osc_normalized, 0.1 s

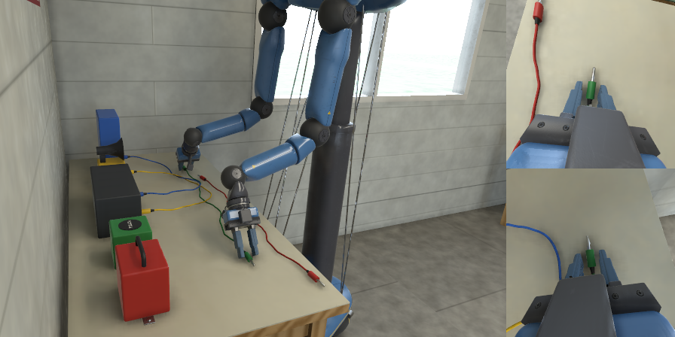R 404 -355 819, 0 -63 -78, -100 0 0, 32. L 417 401 819, 2 63 -78, 100 -3 0, 31. Base. Camera 815 1261 1405, -40 -86 -33, -91 40 5

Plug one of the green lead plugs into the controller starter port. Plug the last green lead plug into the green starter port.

[0.000, 0.000, 0.000, 0.000, 0.000, 0.000, 1.00, 0.000, 0.000, 0.000, 0.000, 0.000, 0.000, 0.99, 0.000, 0.000, 0.000]
